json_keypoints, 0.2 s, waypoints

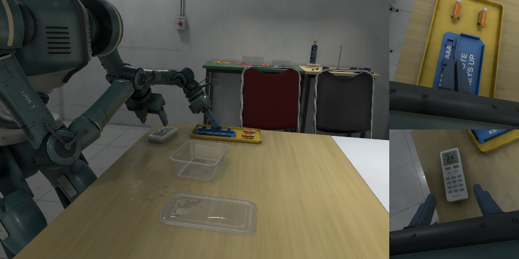R 249 233 830, 2 67 -75, 100 -3 0, 69. L 401 446 787, 60 10 -79, 16 -99 0, 3. Base. Camera 727 -808 1123, -30 92 -27, 95 32 4
{"right": {"points": [246.0, 152.9, 919.6, 204.7, 234.2, 830.0, 293.1, 231.3, 830.2]}, "left": {"points": [329.4, 433.7, 882.0, 403.1, 434.4, 786.6, 399.4, 457.0, 786.6]}, "base": [0.0, 0.0, 0.000]}

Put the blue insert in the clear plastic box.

{"right": {"points": [247.0, 151.1, 918.9, 205.4, 233.0, 829.9, 293.9, 230.5, 830.2]}, "left": {"points": [330.4, 433.8, 897.7, 403.1, 434.1, 801.5, 399.4, 457.3, 801.7]}, "base": [0.0, 0.3, 0.001]}
